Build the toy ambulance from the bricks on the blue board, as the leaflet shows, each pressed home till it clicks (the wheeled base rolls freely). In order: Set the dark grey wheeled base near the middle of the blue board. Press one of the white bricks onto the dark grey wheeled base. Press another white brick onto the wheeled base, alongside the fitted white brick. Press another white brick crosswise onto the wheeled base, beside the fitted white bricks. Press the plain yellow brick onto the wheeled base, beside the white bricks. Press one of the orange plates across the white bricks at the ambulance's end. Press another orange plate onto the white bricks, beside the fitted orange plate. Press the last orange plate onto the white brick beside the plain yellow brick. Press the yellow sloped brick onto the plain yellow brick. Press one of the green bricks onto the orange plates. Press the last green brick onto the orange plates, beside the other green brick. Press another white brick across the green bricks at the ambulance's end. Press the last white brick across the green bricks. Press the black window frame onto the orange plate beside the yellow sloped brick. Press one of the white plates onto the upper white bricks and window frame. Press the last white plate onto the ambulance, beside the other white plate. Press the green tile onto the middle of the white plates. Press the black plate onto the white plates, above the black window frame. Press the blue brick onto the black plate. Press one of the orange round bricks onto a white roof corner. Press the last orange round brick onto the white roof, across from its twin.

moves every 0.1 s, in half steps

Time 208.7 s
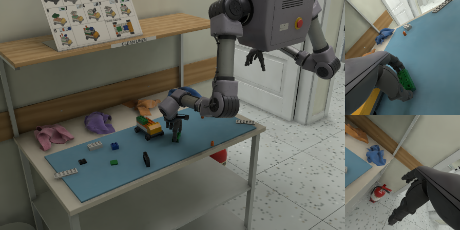C527 R612677746500600500440500580096t515488623i526605624m505606625r484606622l460602603e678652669 L503729649500600500481500402060t515492625i524417626m505417625r489460566l473462559e547653570

L500484498t500494500i500501500m500502500
L502464498t501479498i500507499m500508498r500500498l500500498
L502438500t502464493i499513498m500514496r500500497
L500420500t503462492i499517498m500517495l500500497
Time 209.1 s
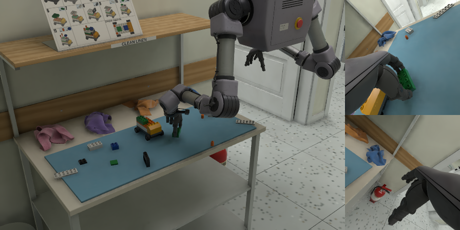C527 R612677746500600500440500580096t515488623i526605624m505606625r484606622l460602603e678652669 L503720649499600500481500402058t515490624i524417625m505417625r489460564l473462558e547651567

L491414506500494500500t503461491i498520497m500521495r500500497
L481422513500486500500i498521497r500500497l500500498
L465446524500476500500l500500498
L454470532500468500500r500500497l500500498
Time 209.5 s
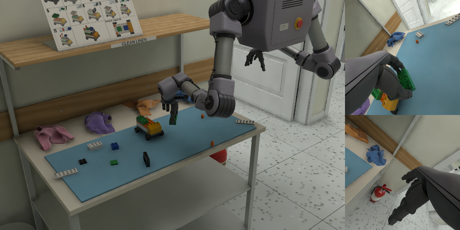C527 R612677746500600500440500580096t515488623i526605624m505606625r484606622l460602603e678652669 L498706652499600500493500400057t514490625i524418625m505418625r489460560l473462555e542649563

L445486535500464500500
L445492537500464500500t504461491r500499497l500499498
L445494537500462500500
L447496537502462500500
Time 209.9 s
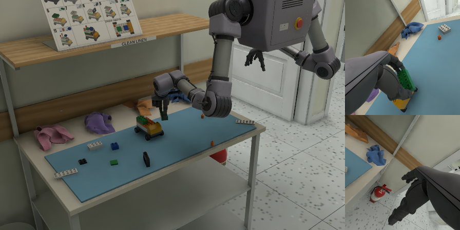C527 R612677746500600500440500580096t515488623i526605624m505606625r484606622l460602603e678652669 L487704659500600500519500402057t514490625i524418625m505418625r488459557l473462553e540653571

L447498535500462500500t505461490r500499499l500499498
L445500535500462502500
L445500537500464502500
L449504536500466502500
